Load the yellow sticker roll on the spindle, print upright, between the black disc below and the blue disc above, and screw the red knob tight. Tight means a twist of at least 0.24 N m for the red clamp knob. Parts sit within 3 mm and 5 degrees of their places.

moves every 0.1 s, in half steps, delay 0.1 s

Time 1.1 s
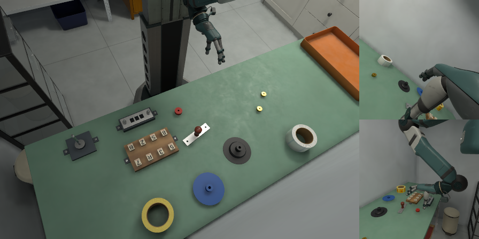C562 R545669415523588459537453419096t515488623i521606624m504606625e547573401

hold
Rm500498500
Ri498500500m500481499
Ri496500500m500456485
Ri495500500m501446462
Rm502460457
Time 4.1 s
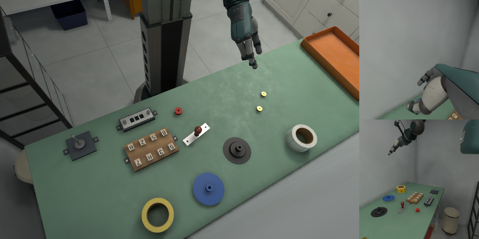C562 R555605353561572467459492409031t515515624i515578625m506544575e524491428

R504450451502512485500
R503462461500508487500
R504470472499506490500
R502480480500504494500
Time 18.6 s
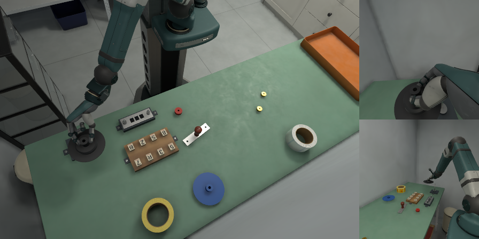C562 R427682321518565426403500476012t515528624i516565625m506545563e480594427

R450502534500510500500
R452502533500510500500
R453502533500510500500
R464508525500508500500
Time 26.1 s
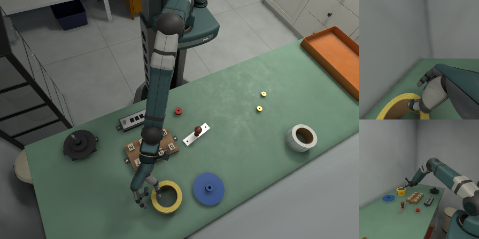C562 R488708275545562435418500443025t515519624i515574625m506543574e497625398

R505520490t500505500i500495500
R503510495t500504500i500495500
Rt500504500i500495500
Rt500499500i500495500
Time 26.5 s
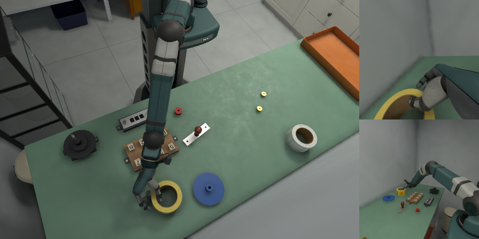C562 R489712274546562436419500442016t515525624i515568625m506543574e498631396

Ri500495500
Ri500495500
Ri500495500
Ri501495500
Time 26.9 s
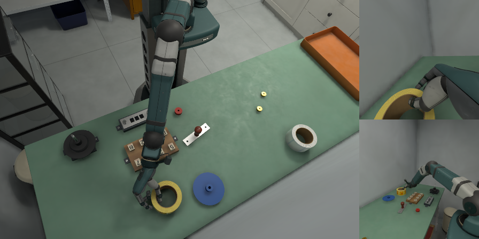C562 R489712274546562436419500442014t515524624i515562626m506543574e498631396

Ri501495500
Ri501495500
Ri500495500
Ri500495500
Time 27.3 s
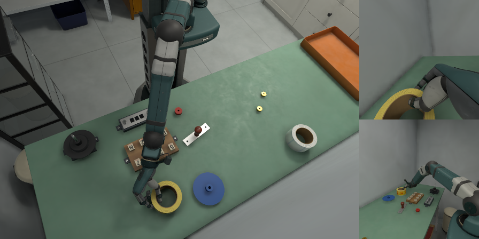C562 R489712274546562436418500442011t515524624i516556626m506543574e498631396

Rt500505499i500496498
Rt501514497i502488495m500500498
Rt502524493i504480489m500500497
R500498500t503530490i506474486m500500497
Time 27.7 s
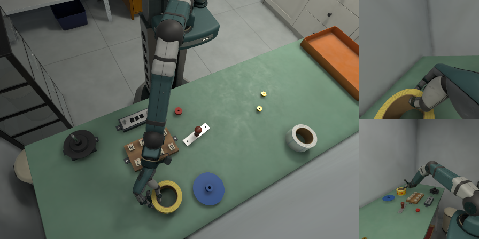C562 R489712274546562436418500442007t515526624i516553625m506544573e498631396

R500488500t503528490m500500497
R501472502t503529490i506473486m500500497
R501452502m500500497
R500434500m500500497
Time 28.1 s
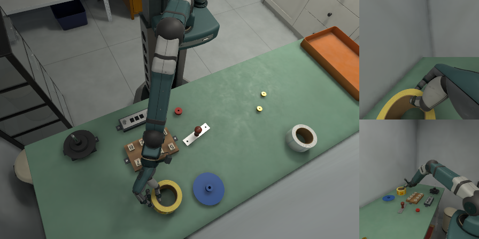C562 R489709274546562436418500442006t513527624i517552625m506544569e498629397

R500422500
R500416500t510530489i505475486m500500497
R500416500t514530490i505476487m500500497
R502424499
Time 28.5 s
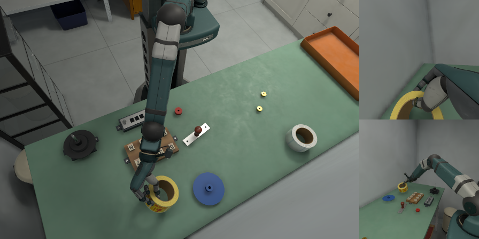C562 R489693274546561436418500442005t507527623i517551624m507544566e498620401

R502438499t515530489m500501498
R502450501
R502464501
R502478499t516530489i505477487m500501499
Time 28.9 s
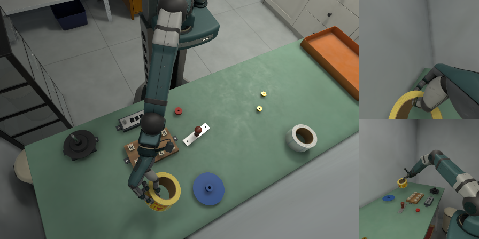C562 R489681274546562436418500442006t508527624i517551625m507545564e499613404

hold
R500496500
hold
R501498502
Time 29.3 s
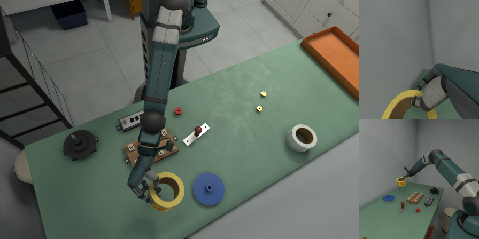C562 R489679274546562436419500442007t513526624i517551625m507546563e499612405

hold
R502494501
R502482501t511531488i505477488e500484500
R502472499e500472500
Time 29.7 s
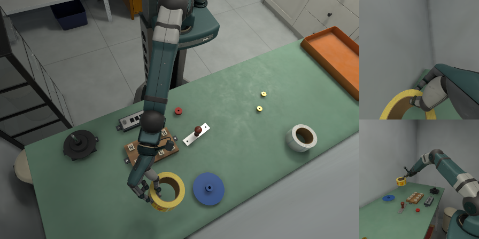C562 R489678274546562436419500442007t514526624i517551625m507546563e499612405

R500462500e499462498
R501456502e500456500
R501444502e501450504
R502446501e501452502
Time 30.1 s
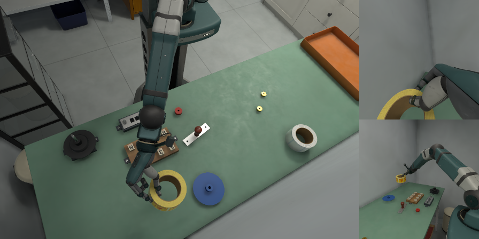C562 R489669274546562436419500442007t515526624i517552625m507546563e499604405

R502448499e501454502
R502454499e500456500
R500454500e500456500
R501454502e500456500
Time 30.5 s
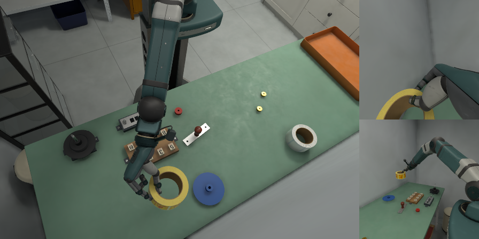C562 R489659274546562436419500442007t516526624i517552625m507546563e499594406

R502456501e500458500
R502460501e500460500
R502462499e500462500
R502458499e500460500
